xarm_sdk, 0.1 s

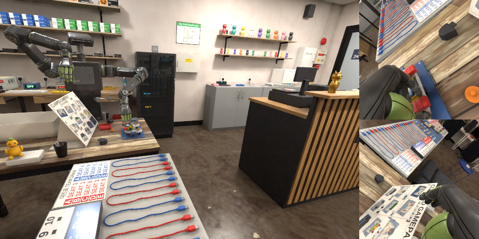R 424 -44 1106, 0 0 -100, 100 0 0, 96, tips 15 -12 123, 21 106 124, 4 106 125, -13 107 122, -28 104 102. L 533 257 802, -1 0 -100, -100 5 1, 18, tips 15 -24 125, 15 -70 125, 6 -43 74, -10 -40 66, -22 -39 60. Base. Camera 1747 137 1244, -86 40 -32, 41 91 4
right.set_servo_cartesian([424.1, -44.1, 1106.5, -179.9, 0.1, 90.0])
right.set_gripper_position(850)
right.move_thumb(15.0, -12.0, 123.1)
right.move_index(21.1, 105.6, 124.2)
right.move_middle(3.9, 106.3, 125.3)
right.move_ring(-12.5, 106.7, 121.6)
right.move_little(-28.1, 104.3, 102.2)
left.set_servo_cartesian([532.8, 257.1, 802.4, 179.4, 0.1, -92.9])
left.set_gripper_position(157)
left.move_thumb(15.2, -23.8, 124.7)
left.move_index(15.1, -69.8, 125.0)
left.move_middle(6.1, -43.2, 74.4)
left.move_ring(-9.8, -40.3, 66.3)
left.move_little(-21.6, -38.9, 59.8)
base.move(0.0, 0.0, 0.0)

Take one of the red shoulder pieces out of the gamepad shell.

right.set_servo_cartesian([424.2, -44.0, 1106.4, -179.9, 0.1, 90.0])
left.set_servo_cartesian([532.8, 257.1, 802.6, 179.4, 0.1, -92.9])
left.set_gripper_position(110)
left.move_thumb(15.2, -30.8, 124.7)
left.move_index(15.1, -64.8, 126.0)
left.move_middle(5.7, -43.4, 73.7)
left.move_ring(-9.7, -40.0, 65.8)
left.move_little(-21.4, -38.9, 59.9)
